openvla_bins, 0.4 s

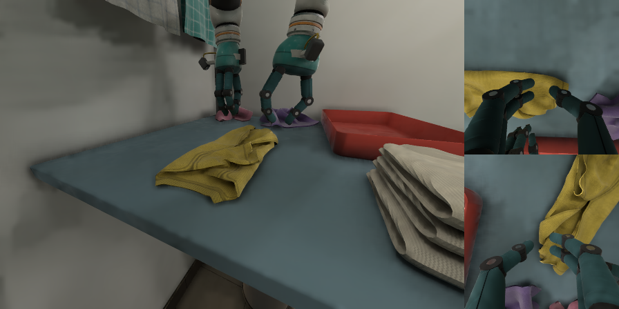R 111 -88 353, -15 91 40, -99 -12 -10, 24, tips 0 -21 146, 12 20 147, -12 20 147. L 1 -125 421, 7 93 36, 41 -36 84, 23, tips 0 21 146, 12 -19 147, -12 -19 147. Base. Head 17 23. Camera 124, 0 -92 -39

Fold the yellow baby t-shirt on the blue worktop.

126 145 135 126 142 143 51 128 128 128 128 128 128 128 128 128 138 148 138 127 130 123 46 128 128 128 128 128 128 128 128 128 128 128 128 128 128
